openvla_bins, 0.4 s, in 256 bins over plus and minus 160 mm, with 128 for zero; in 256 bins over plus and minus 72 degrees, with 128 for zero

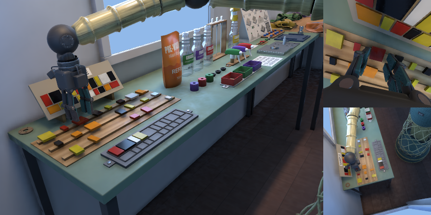R -266 13 868, 8 90 42, 59 -38 71, 47. Camera 414, -7 -90 -43

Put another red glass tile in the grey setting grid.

123 131 132 128 127 128 106
